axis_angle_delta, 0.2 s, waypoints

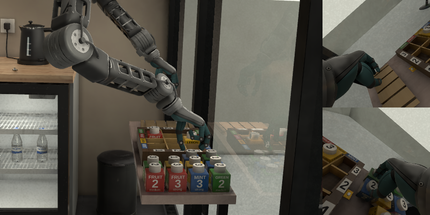R 390 -220 91, 8 1 -100, 100 1 8, 43, tips 15 18 124, 24 76 126, 7 76 126, -10 40 66. L 355 290 165, 0 0 -100, -98 18 0, 20, tips 15 -29 124, 24 -64 125, 6 -64 125, -10 -40 66. Base. Camera 116 -1829 582, 10 97 -22, 99 -10 4

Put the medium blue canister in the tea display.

right position: 0.0 0.0 -1.6; rotation: -0.63 -0.77 0.00 0.5; gripper: 3.4; thumb: 0.0 0.6 0.0; index: 0.0 -0.7 0.0; middle: 0.0 -0.6 0.0; ring: 0.0 0.0 0.0
left position: 0.0 0.0 0.0; gripper: 2.0; thumb: 0.0 0.0 0.0; index: 0.0 0.0 0.0; middle: 0.0 0.0 0.0; ring: 0.0 0.0 0.0
base: 0.0 0.0 0.0
